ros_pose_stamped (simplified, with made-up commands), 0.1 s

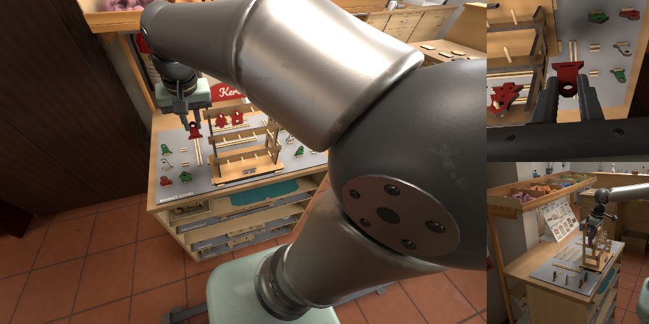R 418 153 246, 20 1 -98, -1 100 1, 20. Base. Camera 6 129 551, 62 -18 -76, -28 -96 0
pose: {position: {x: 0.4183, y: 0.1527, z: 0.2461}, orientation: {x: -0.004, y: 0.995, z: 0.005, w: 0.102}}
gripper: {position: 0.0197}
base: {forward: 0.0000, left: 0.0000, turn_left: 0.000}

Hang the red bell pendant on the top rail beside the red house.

pose: {position: {x: 0.4067, y: 0.1010, z: 0.2511}, orientation: {x: -0.004, y: 0.995, z: 0.003, w: 0.096}}
gripper: {position: 0.0000}
base: {forward: 0.0000, left: 0.0001, turn_left: 0.000}
